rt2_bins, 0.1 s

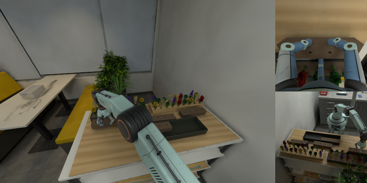R 568 336 76, -1 0 -100, 53 85 -1, 63, tips 0 -36 145, 28 12 145, -45 25 147. Base. Camera 61 193 660, 82 -16 -54, -19 -98 0

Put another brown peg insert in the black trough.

0 127 125 144 128 128 128 168 128 128 128 128 128 128 128 128 128 128 128 128
